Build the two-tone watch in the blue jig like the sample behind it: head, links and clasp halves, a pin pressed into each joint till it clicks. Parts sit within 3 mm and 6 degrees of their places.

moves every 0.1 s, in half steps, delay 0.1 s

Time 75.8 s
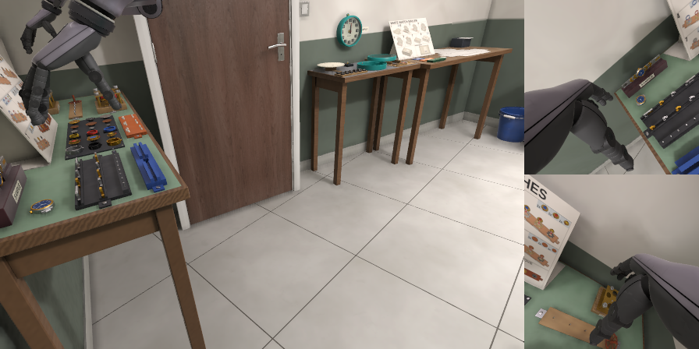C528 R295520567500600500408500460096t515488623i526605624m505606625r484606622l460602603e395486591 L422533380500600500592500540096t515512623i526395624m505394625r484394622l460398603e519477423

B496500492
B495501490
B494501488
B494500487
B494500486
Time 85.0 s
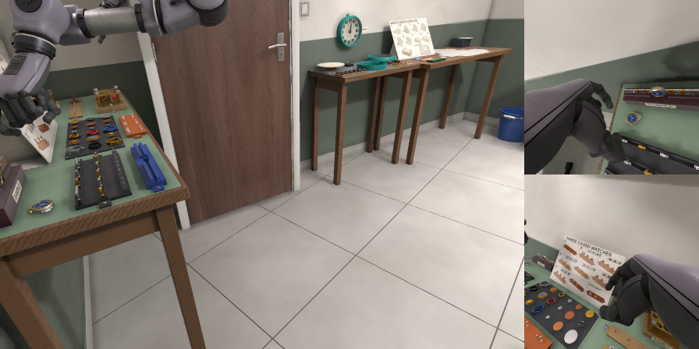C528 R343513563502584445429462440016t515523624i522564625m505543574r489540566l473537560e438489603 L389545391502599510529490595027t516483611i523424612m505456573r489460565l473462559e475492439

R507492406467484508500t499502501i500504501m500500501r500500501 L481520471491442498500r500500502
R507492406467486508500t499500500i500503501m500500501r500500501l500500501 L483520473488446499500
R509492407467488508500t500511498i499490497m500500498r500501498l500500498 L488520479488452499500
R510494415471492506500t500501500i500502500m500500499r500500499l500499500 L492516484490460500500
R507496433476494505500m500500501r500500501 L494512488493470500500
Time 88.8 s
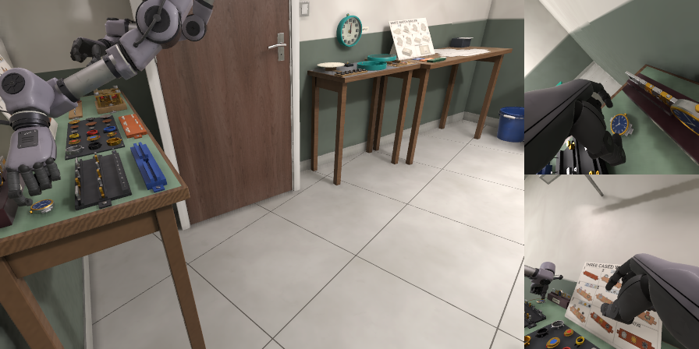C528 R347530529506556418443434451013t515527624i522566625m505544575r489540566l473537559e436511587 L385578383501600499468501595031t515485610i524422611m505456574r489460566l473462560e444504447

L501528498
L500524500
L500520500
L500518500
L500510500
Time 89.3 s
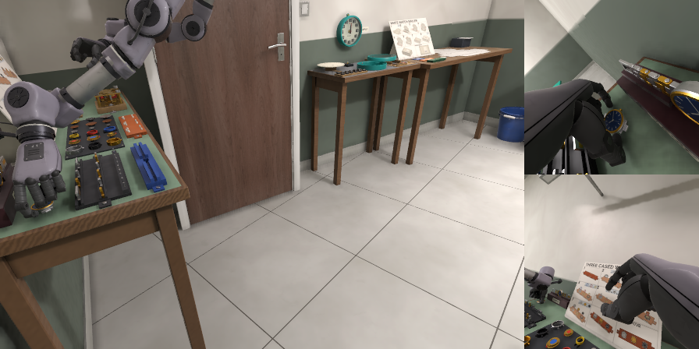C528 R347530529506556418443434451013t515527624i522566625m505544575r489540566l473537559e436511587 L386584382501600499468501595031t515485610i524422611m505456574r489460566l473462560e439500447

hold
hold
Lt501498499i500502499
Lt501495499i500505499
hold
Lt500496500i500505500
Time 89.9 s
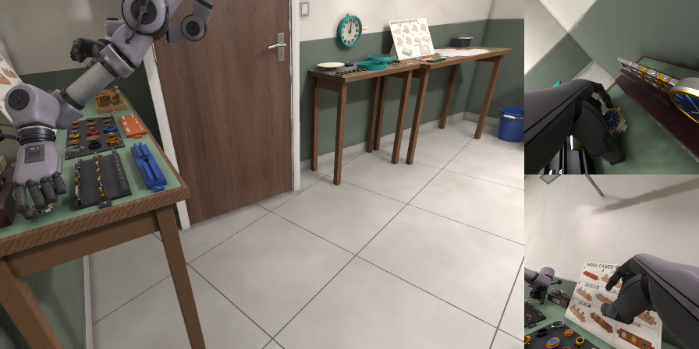C528 R347530529506556418443434451013t515527624i522566625m505544575r489540566l473537559e436511587 L385585382501600499468501595027t516483608i523425610m505456574r489460566l473462560e437499447

Lt500495500i500505500
Lt499500500i500501500
Lt500498499i500502499m500500499r500500499l500500499
Lt501495499i500505498m500500497r500500497l500500497
hold
Lt501494499i500506498m500500497r500500497l500500498
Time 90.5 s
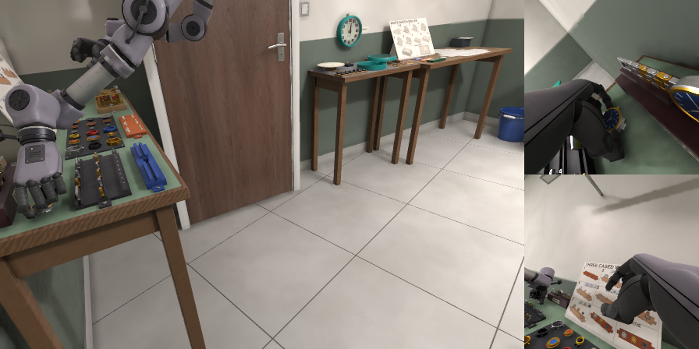C528 R347530529506556418443434451013t515527624i522566625m505544575r489540566l473537559e436511587 L386585382501600499468501595023t516480608i523428609m505456572r489460564l473462558e437499447

Lm500500497r500500497l500500498
Lm500500497r500500497l500500498
Lm500500497r500500497l500500498
L500498500
R501502496 L500478500499502502500m500500497r500499497l500499498
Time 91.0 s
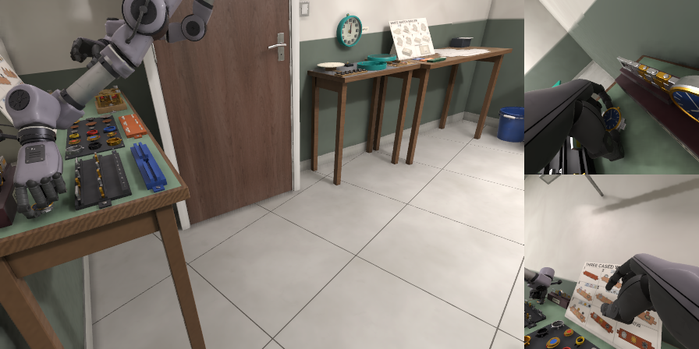C528 R347530529506556418443434451013t515527624i522566625m505544575r489540566l473537559e436511587 L386585382501600499468501595022t516479608i523428609m505456568r489460560l473462555e437499447

R500506493 L496456505500502500500
R503508490 L488444523507508498500m500500497r500499498l500499498
R500506490 L470442545511518495500
R499506492 L463448567515526493500m500499498r500499499l500499498
R502508491 L464454583520530493500
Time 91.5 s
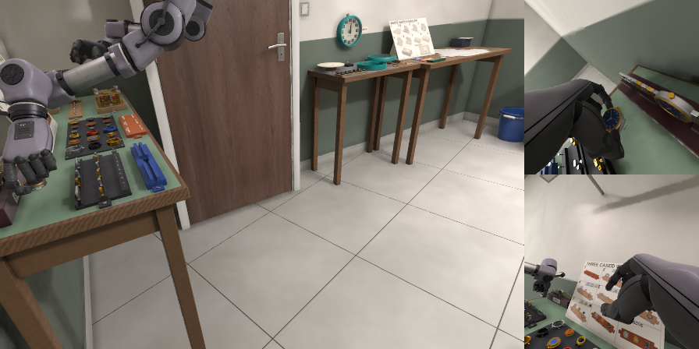C528 R348531527506556418443434451013t515527624i522566625m505544575r489540566l473537559e436510586 L381573389502600504478497597022t516479608i523428609m505456564r488459557l472461552e446505448

R500508490 L474470590525532493500
R501508488 L479480599528534493500
R500506493 L481486603529538494500
R500506493 L480484602530542497500
R500506490 L477480599530544500500
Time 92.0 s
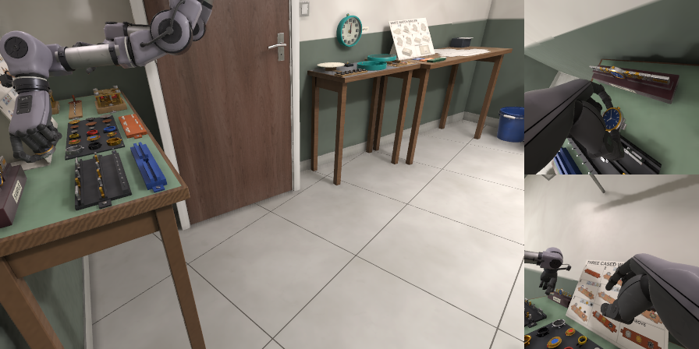C528 R348533525506556418443434451013t515527624i522566625m505544575r489540566l473537559e436510584 L375566416512596524509474596023t516479608i523428609m505455563r488458556l472460551e448509456

R501506488 L472476599530546502500
R500506490 L471476600531550508500
R502508491 L472478596530552510500
R502508491 L471480598529554514500
R500508490 L468480601530554517500
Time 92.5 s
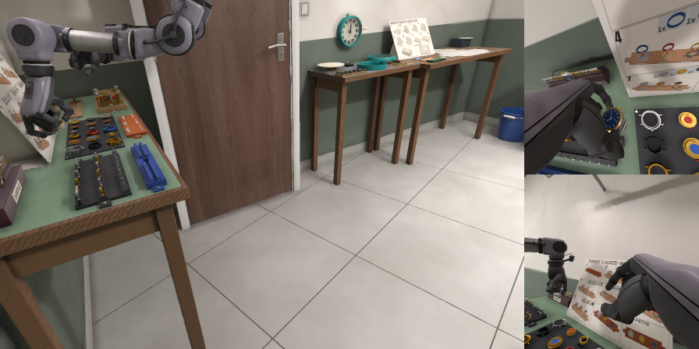C528 R348535522506556418443434451013t515527624i522566625m505544575r489540566l473537559e435510582 L368559443523588541551453572023t516479608i523428609m505455563r488458556l472460551e448511464

R499506492 L470482602529554519500
R502506491 L471484598528552523500
R502508491 L468484601528554526500
R502508491 L469486604527552527500
R500506490 L469488604526548532500
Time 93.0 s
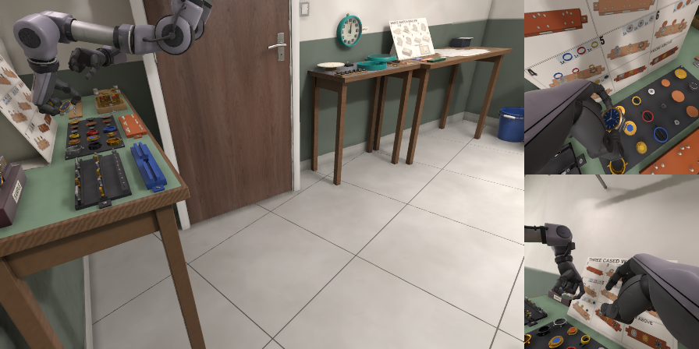C528 R348537520506556418443434451013t515527624i522566625m505544575r489540566l473537559e435510581 L359554471529582549586455524023t516479608i523428609m505455563r488458556l472460551e446511471

R500506490 L473490604528546533500
R500508490 L474490603527542535500
R500506490 L475490598524536535500
R500506490 L480492585522528531500
R502508491 L485496561516520522500
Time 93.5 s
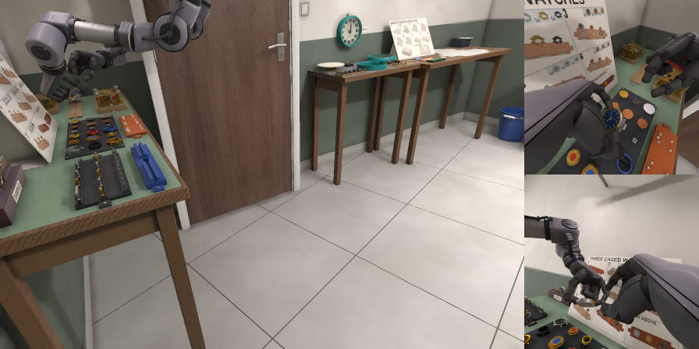C528 R348539517506556418443434451013t515527624i522566625m505544575r489540566l473537559e434509579 L352551498525579556597484480023t516479608i523428609m505455563r488458556l472460551e443509479

R502508491 L492500531509510512500
R500506490 L496500509
R500506490 L500500500
R502508491
R502508491
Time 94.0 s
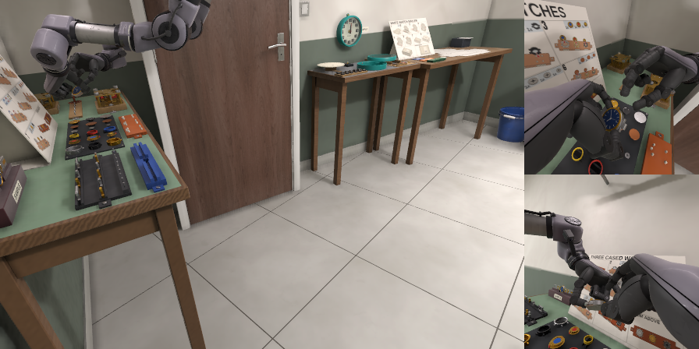C528 R349541514506556418443434451013t515527624i522566625m505544575r489540566l473537559e434509577 L350551504523577559596493473023t516479608i523428609m505455563r488458556l472460551e442508481

R502506491
hold
hold
hold
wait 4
R498512486
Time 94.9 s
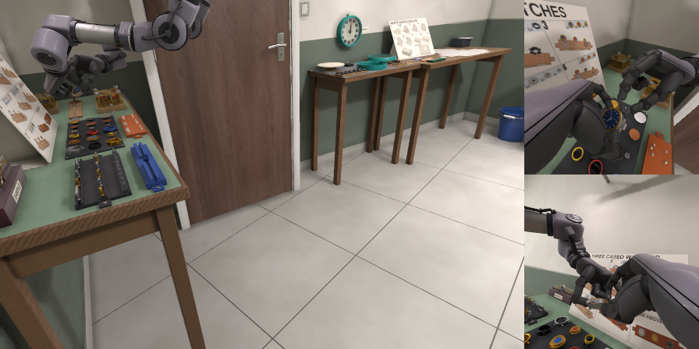C528 R349542513506556418443434451013t515527624i522566625m505544575r489540566l473537559e434508576 L350551504523577559596493473023t516479608i523428609m505455563r488458556l472460551e442508481

R497524473501502498500
R498526466
R500526470501502498500
R499516482
hold
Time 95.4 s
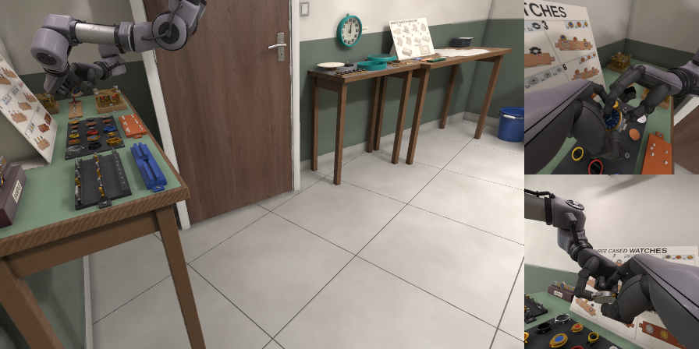C528 R349548506506557418442435451013t515527624i522566625m505544575r489540566l473537559e430506573 L350551504523577559596493473023t516479608i523428609m505455563r488458556l472460551e442508481

hold
Rt500501500
Rt500505500i500497500
hold
Rt500504500i500497500
Rt500503500i500497500
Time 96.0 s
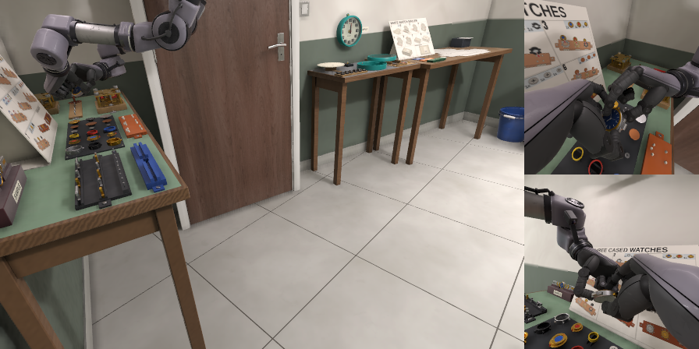C528 R348548506506557418442435451007t515532624i522563625m505544575r489540566l473537559e430505573 L350551504523577559596493473023t516479608i523428609m505455563r488458556l472460551e442508481

Rt500503500i500497500
Rt500503500i500497500
Rt500503500i500497500
Rt500504500i500497500
Rt500499500i500496500
hold
Rt501504499i500498499
Rt501511497i499493497m500500498r500500498l500501498 L500500500
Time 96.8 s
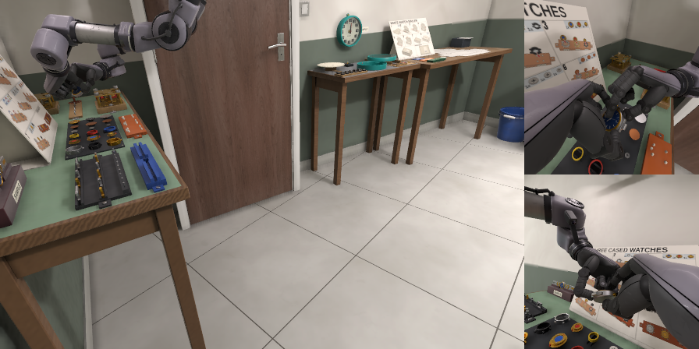C528 R348548506506557418442435451001t515534624i521557626m505544575r489540566l473537559e430505573 L350551504523577559596493473023t516479608i523428609m505455563r488458556l472460551e442508481

Ri499492497m500500497r500500497l500500497
R500500500m500500497r500500497
Rm500500497r500500497l500500498
Ri499492497m500500497r500500497l500500498
Rt502510497m500500497r500500497l500500498
Ri499491496m500500497r500501497l500500498
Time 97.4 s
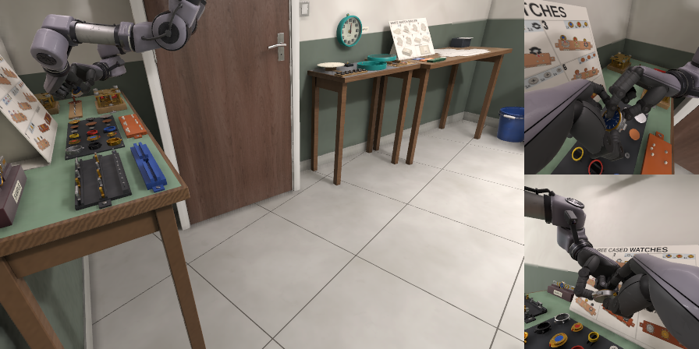C528 R348548506506557418442435451000t514537624i521556625m505544570r489540561l473537556e430505573 L350551504523577559596493473023t516479608i523428609m505455563r488458556l472460551e442508481

Rt502511497i499490496m500500497r500501497l500501498 Lt501495499i500504499r500499500
Rm500500497l500501498 Lt500498500i500502500r500499500
Rm500500497r500501498l500501498 Lt500501500i500499500r500501500
R500500500t502512496i499490496m500500497 Lr500501500
Ri499489496m500501498r500501499l500501499 Lt500501500
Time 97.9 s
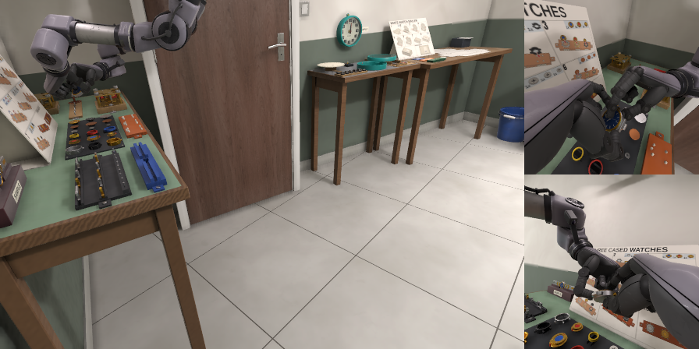C528 R348548506506557418442435451000t514537624i521556625m505544564r488542557l473539552e430505573 L350551504523577559596493473024t515480608i523427610m505455563r488458556l472460551e442508481

Rr500501499 Lt500501500i500499500
Ri499488495l500501499 Lt500504500i500497500
Rt503513496l500501499 Lt500505501i500495501m500501503r500501503l500501502
Lm500501507r500501505l500502505
Ri499488495 Li500498501m500502507r500502506l501502505
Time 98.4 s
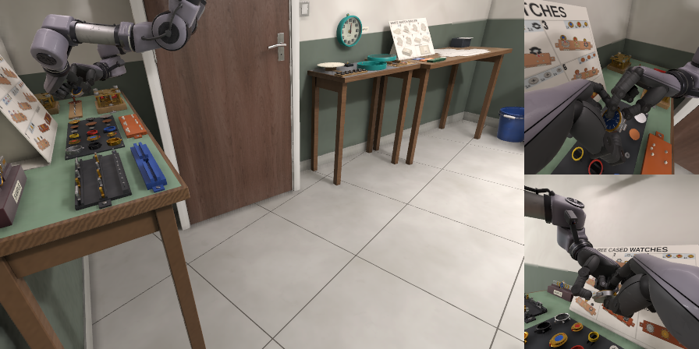C528 R348548506506557418442435451000t514537624i521556625m505545563r488543556l472540551e430505573 L350551504523577559596493473031t515485609i524423610m505456565r488459558l472461552e442508481

Rt504514495 L498498499m500500506r500501506l500501505
Ri499487495 L495484486m500500504l500500504
Ri499487494 L489466472r500500503
Rt504514495i499486494 L483450463m500500502
Rt504515495 L479442457
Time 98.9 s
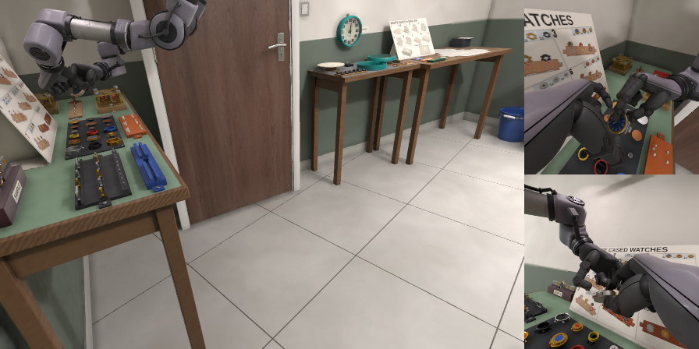C528 R349548506506557418442435451000t514538624i521556625m505545563r488543556l472540551e430505573 L349546500523577559596493473032t515486609i524421611m505457573r489460565l473462559e441507479

L482448460
L486458468
L495478484
hold
L500500500
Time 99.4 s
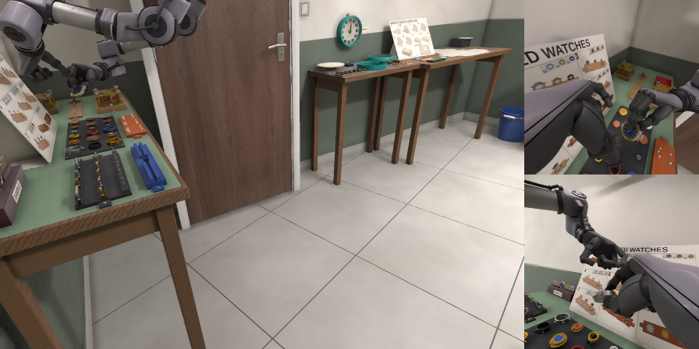C528 R348548506506557418442435451000t514538624i521556625m505545563r488543556l472540551e430505573 L345535492523577559596493473032t515486609i524421611m505457574r489460566l473462559e437504472

hold
hold
B500500503
B500500508
Rt505516494i499485493 B500501515
B500501521
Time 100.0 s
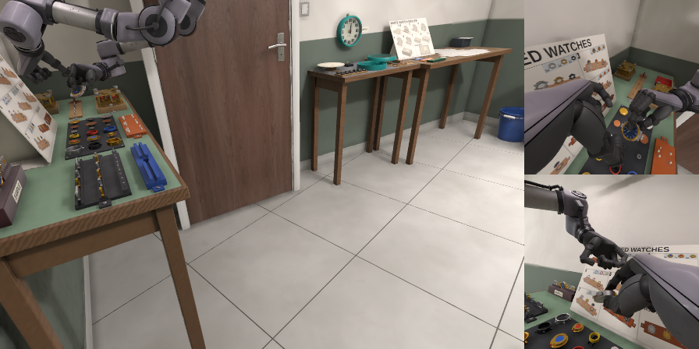C528 R349548505507557418442435450000t514538624i521556625m505545563r488543556l472540551e430505572 L346536491522577560596493474032t515486609i524421611m505457574r489460566l473462559e437504471

B499501527
B499502533
B499502539
B499502543
B499502549
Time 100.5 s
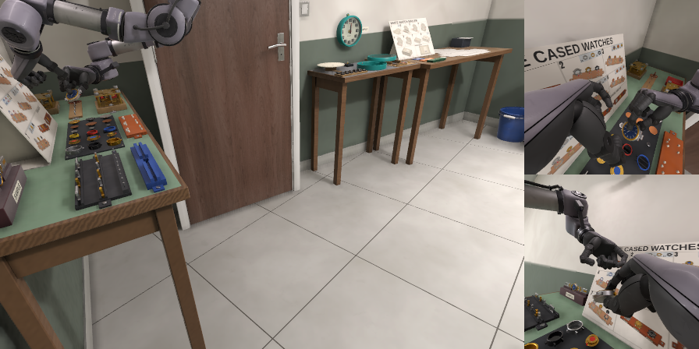C528 R353548488515557419448435444000t514538624i521556625m505545563r488543556l472540551e426505564 L352536474516577562599493484032t515486609i524421611m505457574r489460566l473462559e445504465

B499502554
B499503558
B499503563
B499503566
B498503571
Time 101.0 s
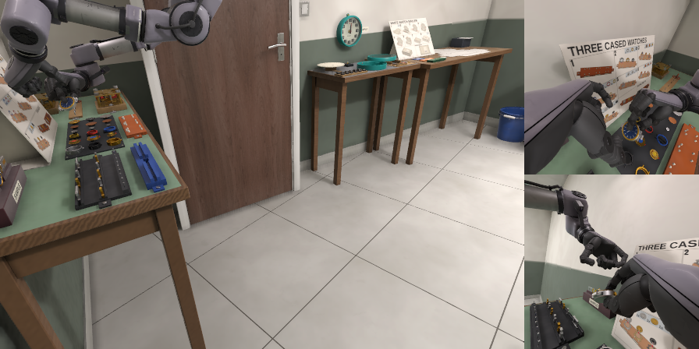C528 R366548459532557424461435435000t514538624i521556625m505545563r488543556l472540551e422505548 L367535445502577563600493505032t515486609i524421611m505457574r489460566l473462559e460504455

B498503574
B498504578
B499504579
B499504581
B498503582
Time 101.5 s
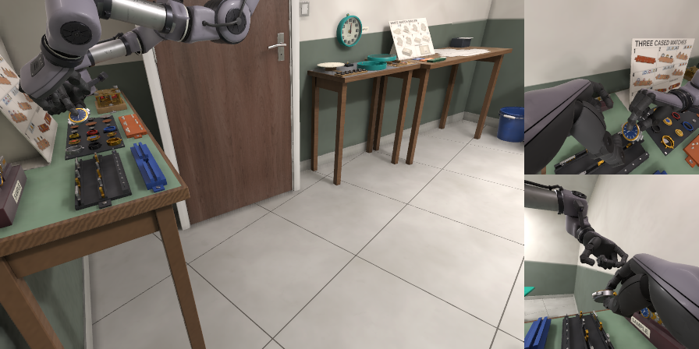C528 R393548424552557436481435426000t514538624i521556625m505545563r488543556l472540551e421505525 L398535411484577562594493533032t515486609i524421611m505457574r489460566l473462559e485504447

B498504585
B498504586
B498504587
B498504584
B498504584
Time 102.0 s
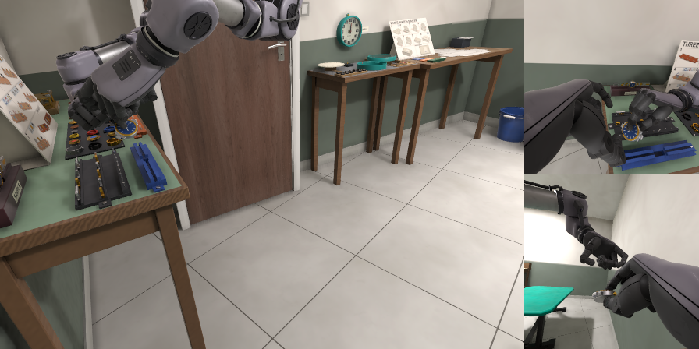C528 R434548395569557456505435424000t514538624i521556625m505545563r488543556l472540551e429505501 L443535385466577553579493561032t515486609i524421611m505457574r489460566l473462559e514504446

B498504585
B498504584
B498503583
B499503579
B499503576
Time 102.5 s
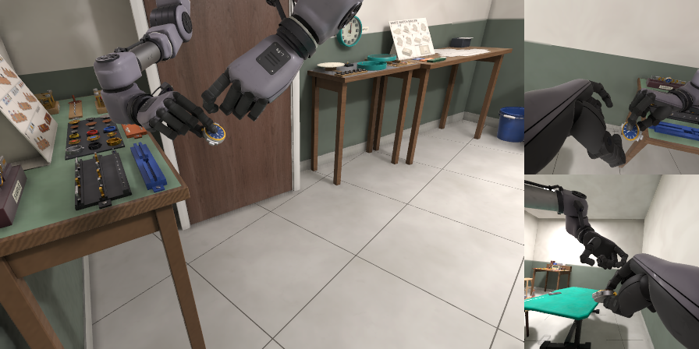C528 R481548382580557480528435429000t514538624i521556625m505545563r488543556l472540551e443505480 L493535374451577540556493583032t515486609i524421611m505457574r489460566l473462559e541504455

B499504573
B498504571
B498503565
B498502563
B499502558
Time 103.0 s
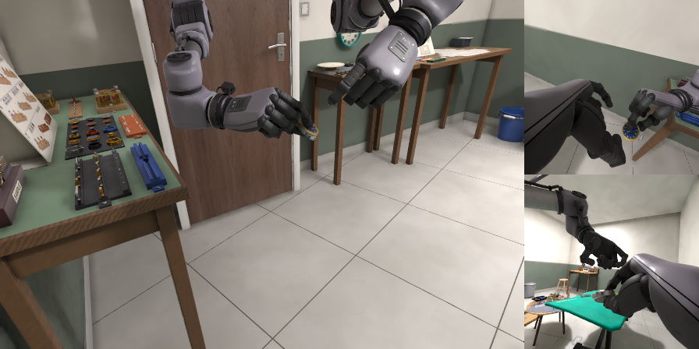C528 R523548382582557502546435439000t514538624i521556625m505545563r488543556l472540551e460505467 L537535378442577525532493595032t515486609i524421611m505457574r489460566l473462559e561504468

B499503552
B499503548
B499502542
B500501537
B500501532
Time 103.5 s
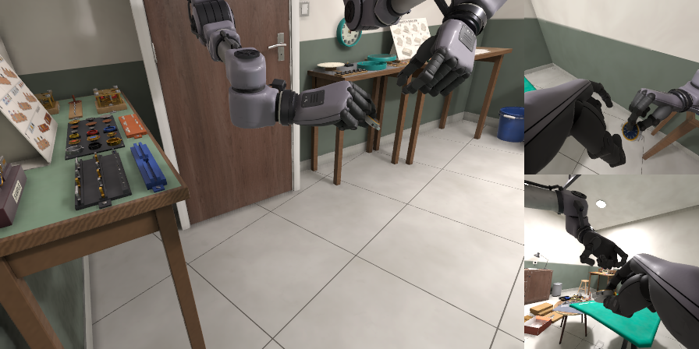C528 R552548389580557518557435450000t514538624i521556625m505545563r488543556l472540551e474505460 L566536388438577514513493599032t515486609i524421611m505457574r489460566l473462559e573504481

B500501526
B499501519
B499501514
B500500508
hold
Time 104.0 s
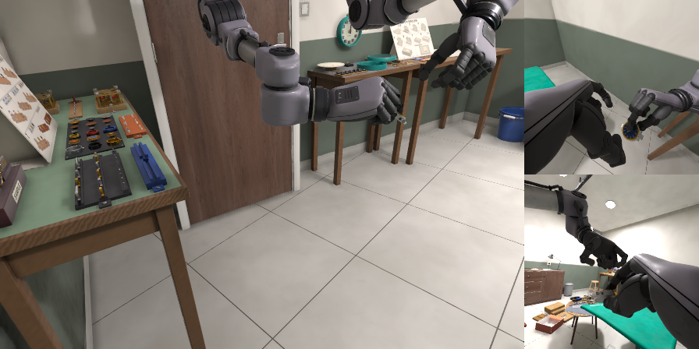C528 R565548395578557525561435455000t514538624i521556625m505545563r488543556l472540551e481505458 L579536395437577508504493600032t515486609i524421611m505457574r489460566l473462559e578504488

hold
hold
hold
hold
Rt506517494i499486494
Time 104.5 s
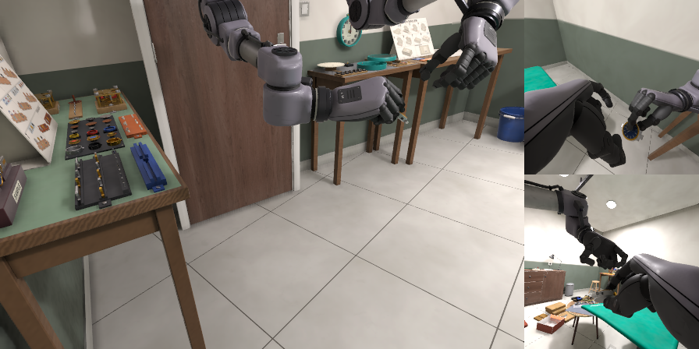C528 R565548395578557525562435455000t514538624i521556625m505545563r488543556l472540551e482505458 L580536395437577508503493600032t515486609i524421611m505457574r489460566l473462559e578504488

hold
hold
R474500505494500498500
R443502510489500495500
R414504516485500494500
